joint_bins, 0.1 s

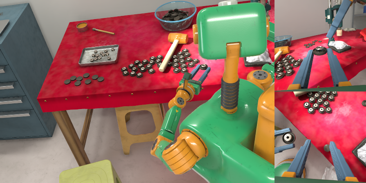R joints 90 99 -66 118 -91 85 25, 353 -366 161, 49 -5 -87, -9 -100 0, 46. L joints 40 -11 -62 70 -96 15 -53, 374 -278 127, 25 -97 -1, -97 -25 -1, 33. Torso joints 635. Camera -294 502 960, 63 -41 -66, -65 -74 -16

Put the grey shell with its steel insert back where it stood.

128 118 132 132 129 132 133 147 128 128 128 128 128 128 128 81 128
